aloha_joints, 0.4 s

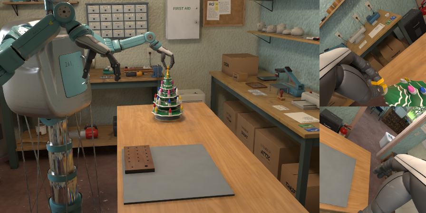R joints 48 67 -17 119 68 -96 33, 429 -371 413, 0 0 -100, 100 0 0, 96, tips 15 -12 123, 21 106 124, 4 106 125. L joints -5 67 29 76 64 -65 -2, 387 688 267, 4 -1 -100, -92 -40 -3, 4, tips 16 -37 124, 24 -55 126, 7 -56 125. Torso joints 509. Base. Camera 914 -1379 619, -26 93 -28, 96 27 -2
[-0.087, 1.168, 0.510, 1.319, 1.116, -1.140, -0.027, 0.04, 0.016, -0.037, 0.124, 0.024, -0.055, 0.126, 0.007, -0.056, 0.125, 0.837, 1.174, -0.288, 2.077, 1.179, -1.672, 0.576, 1.00, 0.015, -0.012, 0.123, 0.021, 0.106, 0.124, 0.004, 0.106, 0.125, 0.509, 0.000, 0.000, 0.000]

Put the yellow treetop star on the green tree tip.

[-0.087, 1.168, 0.510, 1.319, 1.116, -1.139, -0.027, 0.10, 0.016, -0.033, 0.124, 0.024, -0.059, 0.126, 0.007, -0.059, 0.125, 0.838, 1.173, -0.288, 2.077, 1.179, -1.672, 0.576, 1.00, 0.015, -0.012, 0.123, 0.021, 0.106, 0.124, 0.004, 0.106, 0.125, 0.509, 0.000, 0.000, 0.000]
